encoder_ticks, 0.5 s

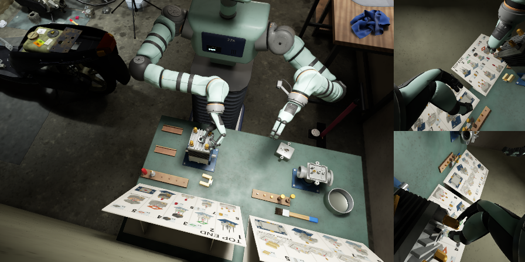R joints 101 32 -74 102 58 -96 47, 592 39 202, 73 -43 -53, 51 86 0, 13, tips 12 22 104, 13 57 105, 5 37 62. L joints 39 64 6 132 84 -93 60, 508 260 242, 41 -13 -90, -86 26 -43, 37, tips 12 -14 105, 17 -64 105, 4 -64 106. Torso joints 186. Base. Camera 933 93 969, -45 -12 -89, -24 97 -1
3202,2409,1210,3206,2707,950,2580,13,12,22,104,13,57,105,5,37,62,2488,2773,2120,3546,3007,993,2731,37,12,-14,105,17,-64,105,4,-64,106,186,0,0,2048

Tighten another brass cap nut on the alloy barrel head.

3164,2508,1226,3269,2640,1215,2363,12,12,21,103,13,56,105,5,37,62,2485,2772,2121,3545,3006,994,2729,37,12,-14,105,17,-64,105,4,-64,105,186,0,0,2048
